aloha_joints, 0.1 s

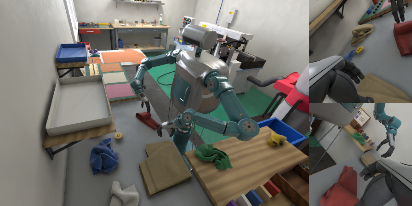R joints 63 44 -85 98 111 -48 -69, 381 -84 88, -4 21 -98, -20 96 21, 90, tips 15 -6 125, 21 99 126, 4 99 125. L joints 8 73 -24 136 47 -54 27, 365 265 143, 0 0 -100, -88 48 0, 45, tips 15 -17 124, 21 -77 126, 4 -77 125. Torso joints 357. Base. Camera 721 805 860, -34 -73 -59, -92 37 7
[0.141, 1.275, -0.421, 2.371, 0.825, -0.948, 0.468, 0.47, 0.015, -0.017, 0.124, 0.021, -0.077, 0.126, 0.004, -0.077, 0.125, 1.104, 0.769, -1.483, 1.713, 1.943, -0.838, -1.207, 0.94, 0.015, -0.006, 0.125, 0.021, 0.099, 0.126, 0.004, 0.099, 0.125, 0.357, 0.000, 0.000, 0.000]

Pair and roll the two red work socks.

[0.142, 1.274, -0.422, 2.371, 0.825, -0.948, 0.468, 0.47, 0.015, -0.016, 0.125, 0.021, -0.077, 0.126, 0.004, -0.077, 0.125, 1.096, 0.775, -1.477, 1.704, 1.954, -0.843, -1.224, 0.93, 0.015, -0.005, 0.125, 0.021, 0.098, 0.126, 0.004, 0.098, 0.125, 0.357, 0.000, 0.000, 0.000]
